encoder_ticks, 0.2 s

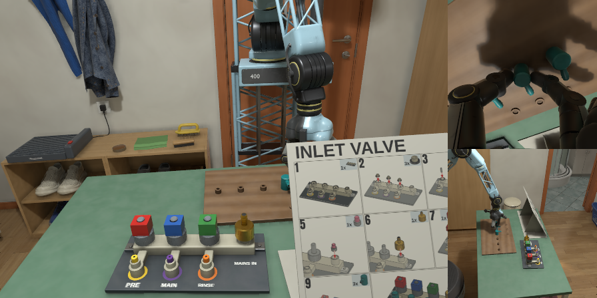R joints 5 40 14 120 -18 21 -45, 619 82 46, 2 5 -100, 39 92 6, 24, tips 0 -25 176, 30 124 157, 0 22 179, -30 125 157. Torso joints 555. Base. Camera 1335 -63 458, -90 -10 -42, -9 99 -6
2104,2503,2210,3408,1849,2282,1539,24,0,-25,176,30,124,157,0,22,179,-30,125,157,555,0,0,2048

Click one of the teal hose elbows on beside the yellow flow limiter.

2104,2503,2209,3409,1849,2282,1539,7,0,-13,171,30,121,160,0,1,170,-30,123,158,555,0,0,2048
